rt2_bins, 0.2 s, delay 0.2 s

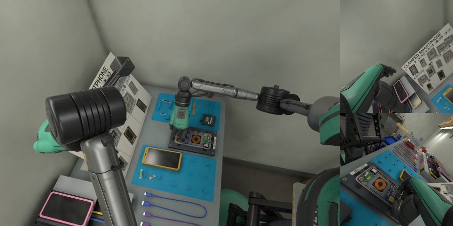R 466 -253 880, 0 1 -100, -21 98 1, 5, tips 18 33 106, 18 61 108, 7 44 74, -10 40 65, -21 40 58. L 603 40 1253, 0 0 -100, -100 0 0, 96, tips 15 12 123, 21 -106 124, 4 -106 125, -13 -107 122, -28 -104 102. Base. Camera 377 127 1617, 20 -51 -84, -94 -35 -1

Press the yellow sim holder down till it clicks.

0 127 129 121 130 129 128 241 128 128 128 128 128 128 128 128 128 128 128 128 128 128 128 128 128 128 128 128 128 0 128 128 128 128 128 128 128 128 128 128 128 128 128 128 128 128 128 128
